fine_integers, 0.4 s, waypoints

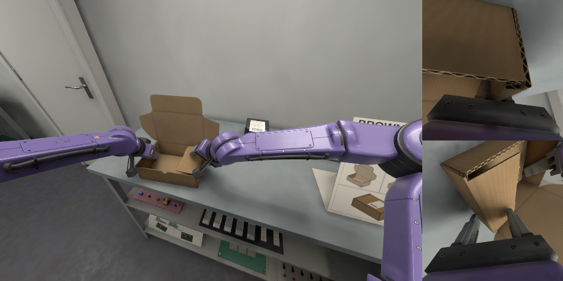R 543 -5 71, 62 38 -69, 24 74 62, 61. L 615 200 27, 55 -15 -82, 30 95 3, 14. Base. Camera 135 -8 455, 80 -8 -60, -10 -100 0
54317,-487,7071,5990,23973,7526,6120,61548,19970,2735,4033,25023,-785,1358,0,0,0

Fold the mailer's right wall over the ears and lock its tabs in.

55069,-122,4798,5512,24296,4251,5667,61642,19880,2523,4221,24911,-468,697,19,-4,0
